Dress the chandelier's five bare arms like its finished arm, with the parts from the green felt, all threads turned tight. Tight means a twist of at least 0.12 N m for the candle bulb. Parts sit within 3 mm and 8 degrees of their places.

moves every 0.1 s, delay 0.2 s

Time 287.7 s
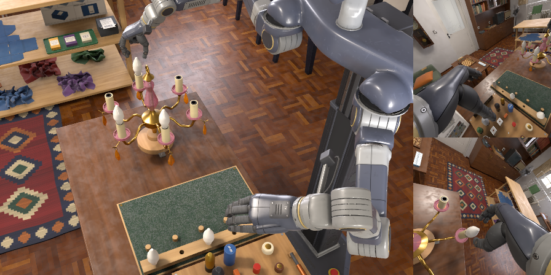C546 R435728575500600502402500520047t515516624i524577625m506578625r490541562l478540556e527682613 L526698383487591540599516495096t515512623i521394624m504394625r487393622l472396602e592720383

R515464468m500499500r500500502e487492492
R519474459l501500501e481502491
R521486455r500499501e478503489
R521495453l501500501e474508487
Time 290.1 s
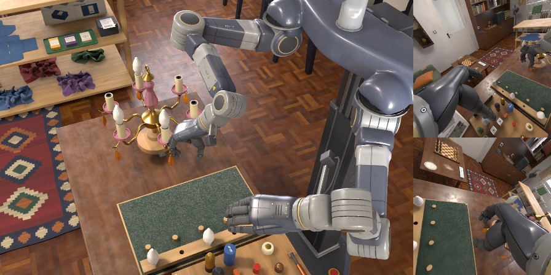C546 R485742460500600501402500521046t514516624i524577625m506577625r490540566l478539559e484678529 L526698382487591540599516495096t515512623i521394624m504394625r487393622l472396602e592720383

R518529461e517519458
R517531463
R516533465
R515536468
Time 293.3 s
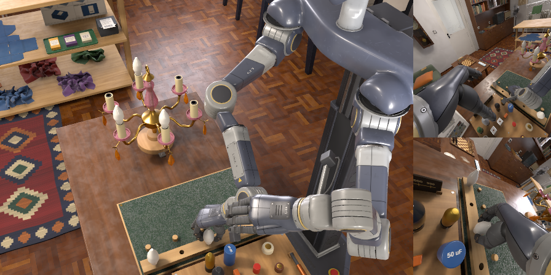C546 R500793426500600500402500521028t515526624i523568625m506569625r490541558l479540553e508711491 L526698382487591540599516495096t515512623i521394624m504394625r487393622l472396602e592720383

hold
R500493502r499501499l500501499
R500486502
R499479504
R497474507
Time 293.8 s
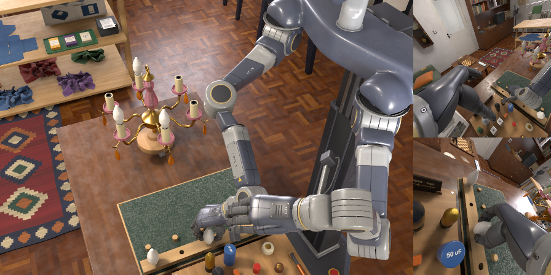C546 R500792427500600500402500521028t515526624i523568625m506569625r490542556l478541551e508711491 L526698382487591540599516495096t515512623i521394624m504394625r487393622l472396602e592720383

R490468516500497501500e480479515
R483465525500494500500e471474528
R478465531500492500500e469474536
R477467534500491500500t500511497m500493498r500501500e471477542
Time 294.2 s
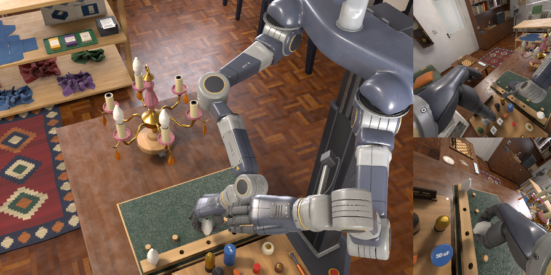C546 R498781430499600500402499519028t515526624i523568625m506569625r490542556l478542551e502704495 L526698382487591540598516495096t515512623i521394624m504394625r487393622l472396602e592720383

R476469536500490500500t500512497i500495499e475477544
R475470536501489500500t501513497i500494499e479476548 Le500500500
R475471537501489500500m500492498e483478551
R475471537500489499500e488478553
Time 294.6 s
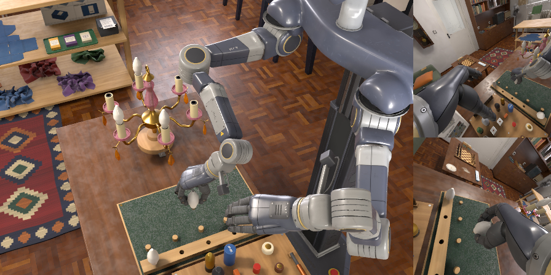C546 R487766444499600499400499505027t515526624i524568625m506569625r490543556l478542551e488693514 L526698382487591540599516495096t515512623i521394624m504394625r487393622l472396602e592720383

R474472537500488499500e493477556
R474473538500488500500e498480558
R474473538500488500500e504480556
R474474538500487500500
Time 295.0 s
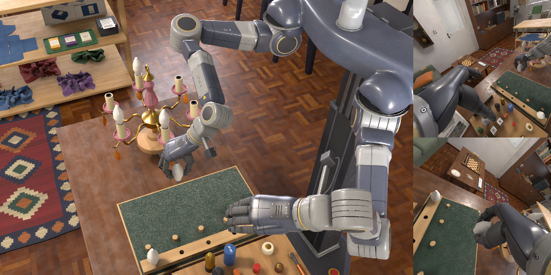C546 R476753460500600500401500487027t515526624i524568625m506569625r490543556l478542551e482682538 L526698382487591540599516495096t515512623i521394624m504394625r487393622l472396602e592720383

R473475539500487500500
R473477539500487500500e515500552
R472477539500487500500e517508550
R472478540500487500500e518516545
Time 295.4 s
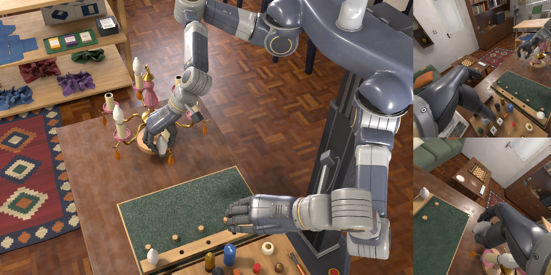C546 R463742477500600500405500468027t515526624i524568625m506569625r490543556l478542551e486675564 L526698382487591540598516495096t515512623i521394624m504394625r487393622l472396602e592720383

R472480540500487500500e518520538
R472480540500487500500
R472481541501487500500
R472482541501487501500
